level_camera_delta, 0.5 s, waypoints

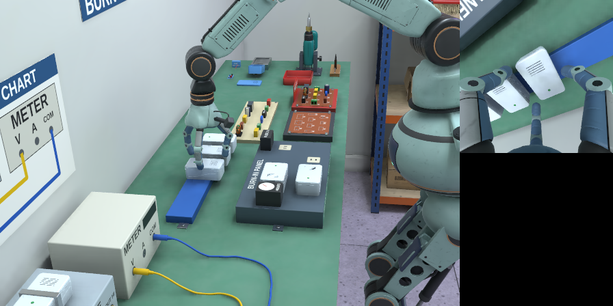R -94 633 1347, -1 100 0, -95 -1 -31, 90, tips 0 -53 147, 46 27 147, -46 26 146. Base. Camera 706, -2 42 91, 100 5 0

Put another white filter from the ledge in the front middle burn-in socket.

R499523500500500500486t500509500i493496500m509496500 B500500500
